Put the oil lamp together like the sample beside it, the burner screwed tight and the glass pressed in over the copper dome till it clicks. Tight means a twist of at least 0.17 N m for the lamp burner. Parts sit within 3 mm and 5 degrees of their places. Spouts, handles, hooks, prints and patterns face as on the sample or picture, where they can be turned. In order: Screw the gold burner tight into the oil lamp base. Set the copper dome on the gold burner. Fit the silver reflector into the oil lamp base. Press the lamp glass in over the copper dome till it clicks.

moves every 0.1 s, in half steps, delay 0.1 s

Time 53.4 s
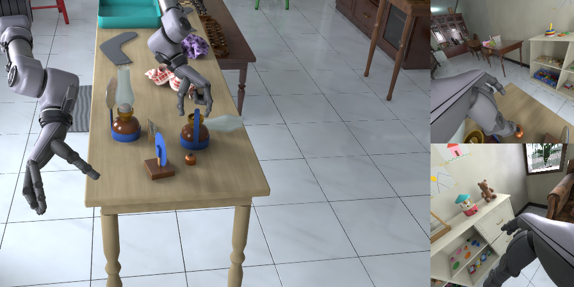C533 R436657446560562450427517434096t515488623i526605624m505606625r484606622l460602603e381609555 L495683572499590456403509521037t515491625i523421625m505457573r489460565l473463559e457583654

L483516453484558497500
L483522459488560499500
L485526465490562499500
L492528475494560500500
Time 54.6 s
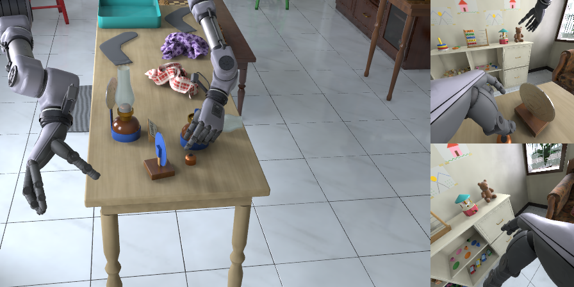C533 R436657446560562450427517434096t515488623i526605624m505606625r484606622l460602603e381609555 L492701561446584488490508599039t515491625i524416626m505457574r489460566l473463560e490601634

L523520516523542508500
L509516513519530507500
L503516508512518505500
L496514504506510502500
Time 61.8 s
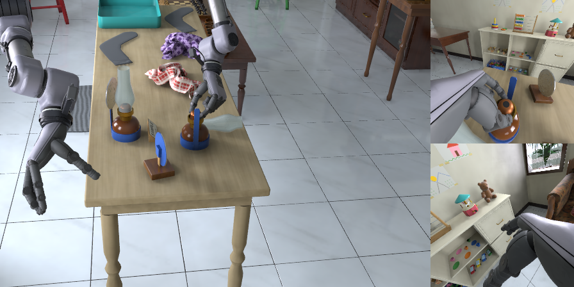C533 R436657446560562450427517434096t515488623i526605624m505606625r484606622l460602603e381609555 L497697597449579466435491576018t514478624i522434626m505455563r488457556l472460551e494583659

L500498500t500501500
L500484500t500504500i500496500
L502470500t501505500i501492500m500501505r500501504l500502503
L512466495498510498500m500501506r500501505l500501504
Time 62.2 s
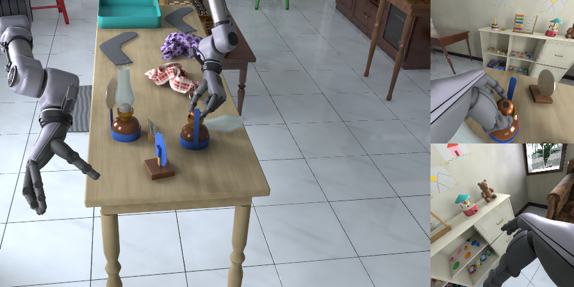C533 R436657446560562450427517434096t515488623i526605624m505606625r484606622l460602603e381609555 L497696597449579466435491576021t514480624i522432625m505455563r488457556l472460551e494582660

L522474492494520496500t501501500m500499507r500501505l500501505
L525482486492524497500i500498500m500500506r500501505l500501505
L521490488494522498500t500499500m500500505r500501505l500501504
L511494491r500501504l500501503
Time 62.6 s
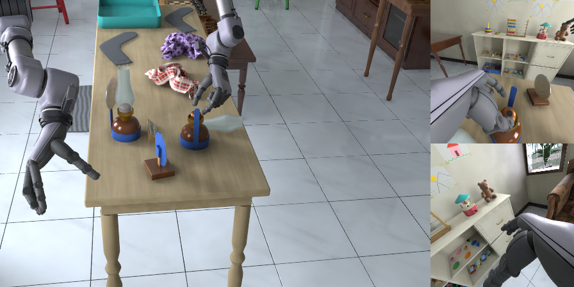C533 R436657446561562450427517434096t515488623i526605624m505606625r484606622l460602603e381609555 L500690596447579470444494583028t515483624i523425626m505456570r489459562l473461556e500578662

L504498496498504500500m500500502l500501502
L500500500
hold
hold
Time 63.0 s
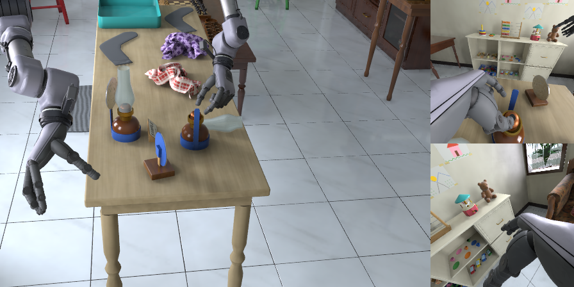C533 R436657446560562450427517434096t515488623i526605624m505606625r484606622l460602603e381609555 L502690595446579471448496586027t515483624i523425626m505456574r489460566l473463559e502579661

Lt500503501i500495501m500500504
Lt500512502i501485502m500495523
Lt500522500i502479501m500472544
Lt500524498i502476498m500448544
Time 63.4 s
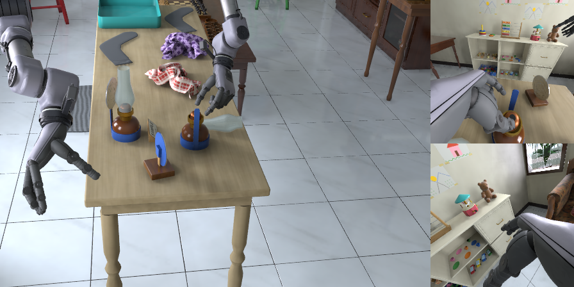C533 R436657446560562450427517434096t515488623i526605624m505606625r484606622l460602603e381609555 L502690595446579471448496586040t515490626i524415627m505455589r489460566l473463559e502579661

Lt500518497i502484497m500448527
Lm500462508
Lm500482500
hold
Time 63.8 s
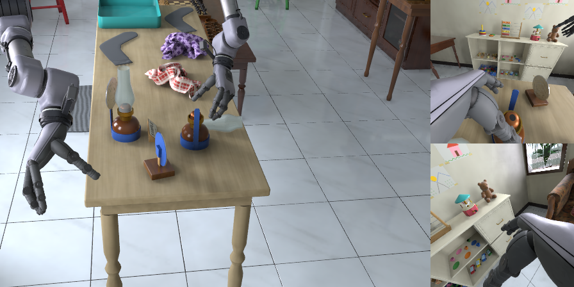C533 R436657446560562450427517434096t515488623i526605624m505606625r484606622l460602603e381609555 L502690595446579471448496586096t515511623i526395624m505398626r489460566l473463559e502579661

hold
L511496491496514498500t500494501i500502501m500503500
L521490480492530499500t500490501i499506501m500507500
L528492466488542499500t500488501i499509501m500510500
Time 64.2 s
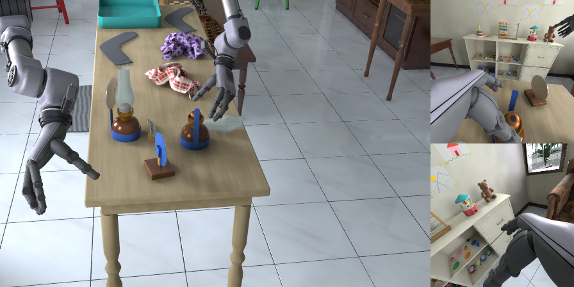C533 R436657446560562450427517434096t515488623i526605624m505606625r484606622l460602603e381609555 L503689594444579473454498589096t515509624i526396625m505396625r489460566l473463559e503579660

L523496456488550499500t500489500i499510500m500511500
L514502449488556499500t500489500i499509500m500511500
L506506447490558499500t500489500i499510500m500511500
L496510446492556501500t500488500i499510500m500511500
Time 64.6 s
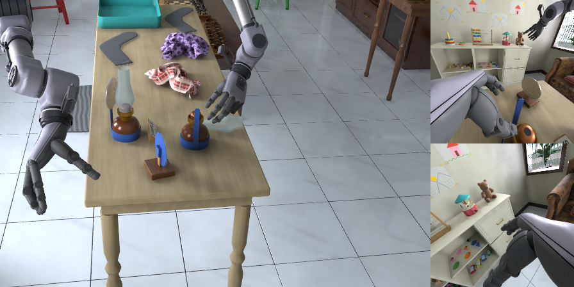C533 R436657446560562450427517434096t515488623i526605624m505606625r484606622l460602603e381609555 L507688585438577488489506599070t515494624i525408626m505409625r489460566l473463559e510585651

L490512441494556500500t500488500i499511500m500511500
L479514433498556500500t500488500i499511500m500511500
L469516426500558500500i499511500m500511500
L458514419502558500500t500498500i500505500m500505500
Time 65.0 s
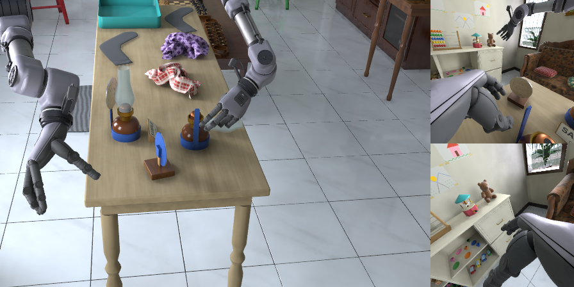C533 R436657446560562450427517434096t515488623i526605624m505606625r484606622l460602603e381609555 L504691574437577510528510595042t515480624i523422626m505423625r489460566l473463559e509596635

L452508415504558500500t500498500i500505500m500505500
L444502414506558500500m500501500
L437494412506558500500t500493499i500505499m500503499r500500498l500499498
L432486415508556497500t500499500i500502500m500501500r500500501l500499500
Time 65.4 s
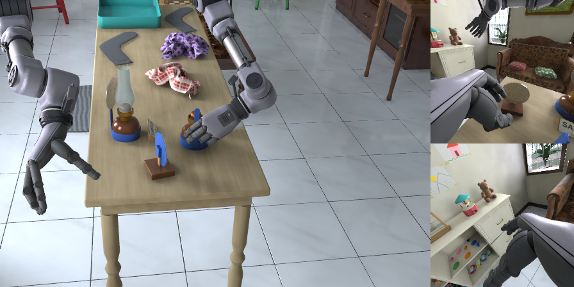C533 R436657446560562450427517434096t515488623i526605624m505606625r484606622l460602603e381609555 L494693558447576537564508576034t515477624i523428626m505428625r489460566l473463559e501607609

L430480425508556497500t500498500i500503500m500502500r500500501
L434480443508550499500t500502500i500499500m500500501l500500501
L445486464506540500500
L463496487506526498500
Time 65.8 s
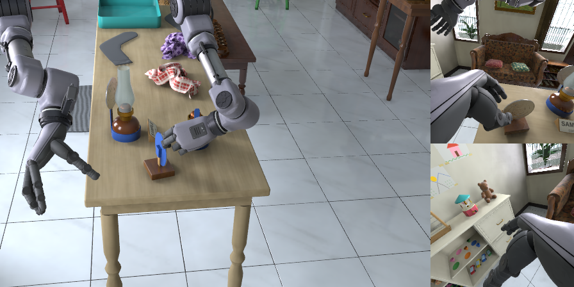C533 R436657446560562450427517434096t515488623i526605624m505606625r484606622l460602603e381609555 L481689545465574557587504548030t515476624i522430625m505430625r489460566l473462559e489608583

L474502498504516500500
L488506505
L496504504500502500500
hold
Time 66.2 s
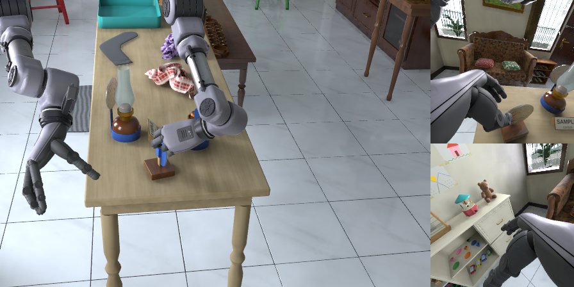C533 R436657446560562450427517434096t515488623i526605624m505606625r484606622l460602603e381609555 L477689544471573562592503539032t515476624i523429625m505429625r489460566l473462559e485607576

L498502500
hold
L500500500
hold
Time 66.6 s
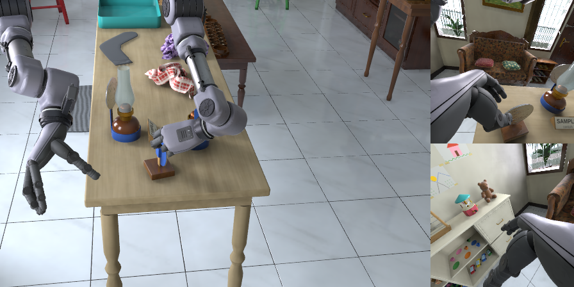C533 R436657446560562450427517434096t515488623i526605624m505606625r484606622l460602603e381609555 L477689545471573562592503539032t515476624i523429625m505429625r489460566l473462559e485607576

hold
L497512510t500499500i500501500m500502500
L491522519t500496500i500504500m500505500
L490530525m500505500
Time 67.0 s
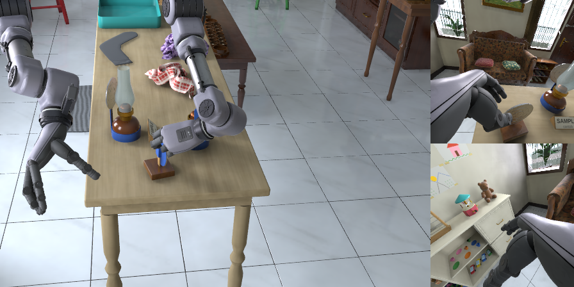C533 R436657446560562450427517434096t515488623i526605624m505606625r484606622l460602603e381609555 L477691546471573562592503539031t515476624i523430625m505430625r489460566l473462559e485607576

L490528523t500496500i500504500m500505500
L493522519t500497500i500504500m500505500
L495516514t500497500i500504500m500505500
L497508508t500497500i500504500m500506500
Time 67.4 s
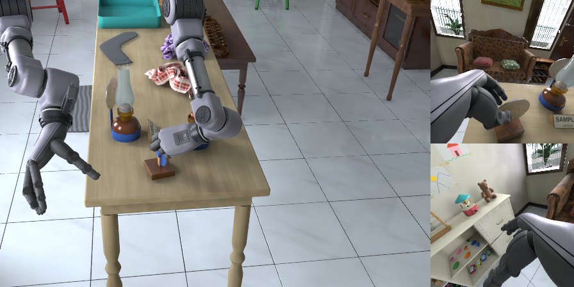C533 R436657446560562450427517434096t515488623i526605624m505606625r484606622l460602603e381609555 L475696550471573562592503539020t515471624i522435625m505437626r489460566l473462559e485607576

Lt500497500i500504500m500506500
L500500500t500497500i500504500m500506500
Lt500497500i500505500m500506499
Lt500497500i500505500m500506499
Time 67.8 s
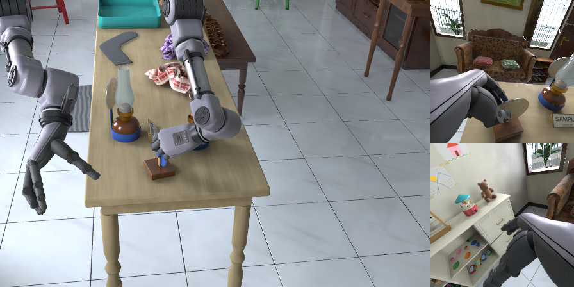C533 R436657446560562450427517434096t515488623i526605624m505606625r484606622l460602603e381609555 L474697551471573562592503539011t515468624i522440625m505444626r489460566l473462559e485607576

Lt500496500i500505500
Lt500496500i500505500m500503500
Lt500496500i500505500
Lt500496500i500504500
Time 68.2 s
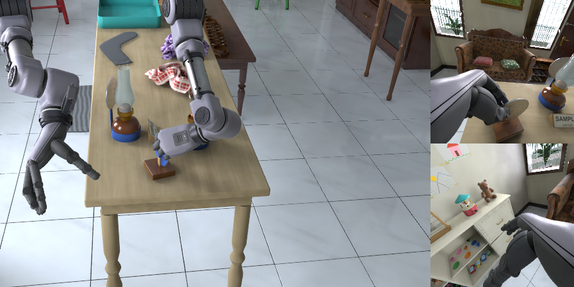C533 R436657446560562450427517434096t515488623i526605624m505606625r484606622l460602603e381609555 L474697551471573562592503539001t515464624i521446625m505449625r489460566l473462559e485607576

Lt500499499i500501499
Lt500495498i500502498m500503498r500500498l500500499
Lt500494498m500504498r500500497l500500497
Lt501493498i500503499
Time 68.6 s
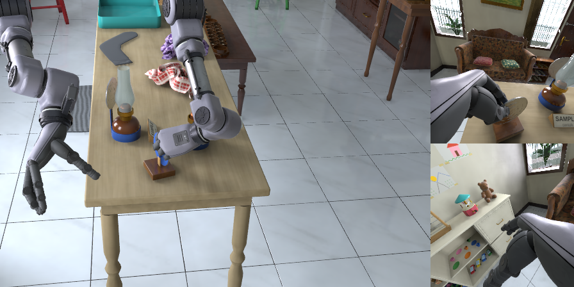C533 R436657446560562450427517434096t515488623i526605624m505606625r484606622l460602603e381609555 L474697551471573562592503539000t515463624i521448625m505450625r489460565l473462559e485607576

Lr500500497
Lr500500497l500500498
Ll500500498
Lr500500497l500500498
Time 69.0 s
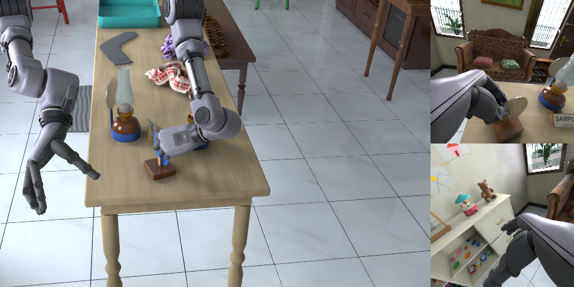C533 R436657446560562450427517434096t515488623i526605624m505606625r484606622l460602603e381609555 L474697551471573562592503539000t515462624i521448625m505450625r489460561l473462555e485607576

L500498500l500499498
L500490500
L500480500r500499498l500499498
L500468500
L500460506500496500500
